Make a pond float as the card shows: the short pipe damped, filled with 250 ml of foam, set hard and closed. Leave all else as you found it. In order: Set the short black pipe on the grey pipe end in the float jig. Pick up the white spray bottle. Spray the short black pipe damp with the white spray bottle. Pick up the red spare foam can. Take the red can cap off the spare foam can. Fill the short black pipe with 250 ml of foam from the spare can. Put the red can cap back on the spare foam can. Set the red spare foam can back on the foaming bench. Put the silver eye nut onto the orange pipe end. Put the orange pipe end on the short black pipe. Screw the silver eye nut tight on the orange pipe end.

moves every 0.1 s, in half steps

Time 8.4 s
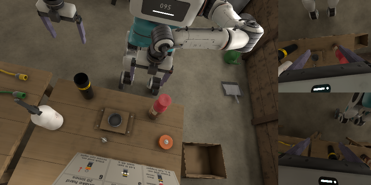C565 R433644381500600500599500486128e411591451 L526649332500600500599500486128e600584346

hold
L500486500
L500464500
L500454500
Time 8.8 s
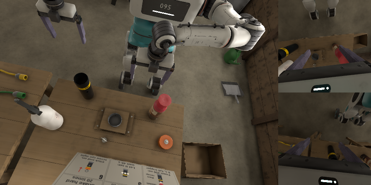C565 R433644381500600500599500486128e411591451 L526644332500600500599500486128e600583347

L500458500
L500472500
hold
hold
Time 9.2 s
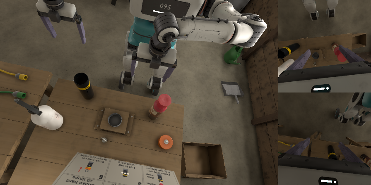C565 R433644381500600500599500486128e411591451 L526639332500600500599500486128e599580348

L500500500
B505500498
B518500494
B533500489
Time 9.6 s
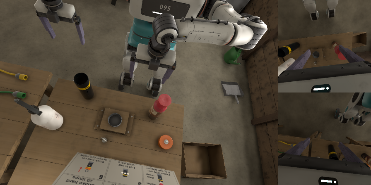C565 R432644379500600499599500485128e410591449 L525639330500600500599500485128e598580344

B539499486
B535499488
B521500493
hold
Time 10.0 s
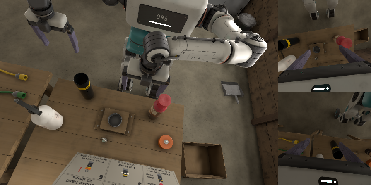C565 R428645367500600500598500482128e408591439 L518639315500600500598500482128e592580328

hold
hold
hold
hold
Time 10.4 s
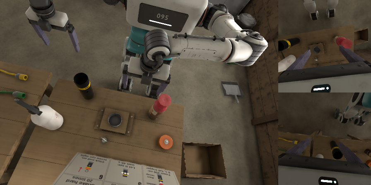C565 R428645368500600500598500482128e408591440 L519639316500600500598500482128e592580329

L500500500
hold
hold
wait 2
R503504500499502498500
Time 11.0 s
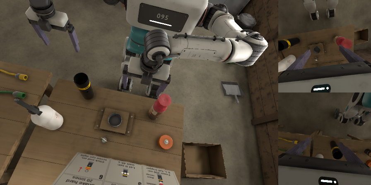C565 R428644368500600500598500482128e408591440 L519639316500600500598500482128e592580329

R504508499499506496500e496518501
R507512499499508496500e493526498
R509516498501510494500e493526498
R513518497499512493500e494532495
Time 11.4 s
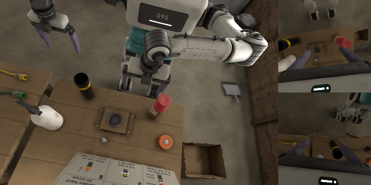C565 R430647368504600499597496476128e407595440 L519639316500600500598500482128e592580329

R518520494499512493500e491540492
R524522489499510493500e491540482
R530522487501510492500e490538477
R533520484501508492500e492536471
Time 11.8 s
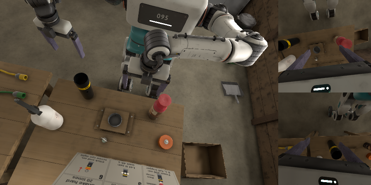C565 R435652366510600499594490468128e406604436 L519639316500600500598500482128e592580329

R534518481501506494500e493534465
R537516479500506497500e492532458
R538512478502506499500e496522455 Le503496500
R537508479502504503500e498510451 Le501498502
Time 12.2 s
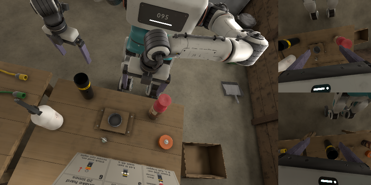C565 R443655362512599499592488463128e404610428 L519639316500600500598500482128e592580329

R533504477502502506500e495504448
R530500479502502506500e499500450
R525500483501502507500e501496459
R519498485499500508500e500492464
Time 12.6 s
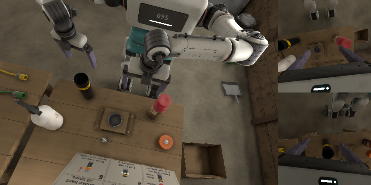C565 R449656357507600500592494461128e404611416 L519639316500600500598500482128e592580329

R514496489499500508500e501490469
R510496490501502507500e503488475 Le500504500
R507498492499502506500e504488482
R506498495498500504500e503494488
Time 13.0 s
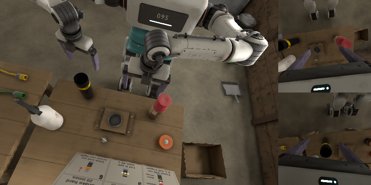C565 R452655355501600500592499460128e405608411 L519639316500600500598500482128e592580329

Re502498493
R500500500500500500500
hold
hold
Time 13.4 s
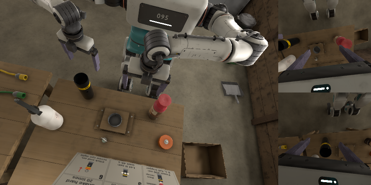C565 R452655355500600500592500461128e405608410 L519639316500600500598500482128e592580329

hold
R498500478500500500484
R494502456
R490502442
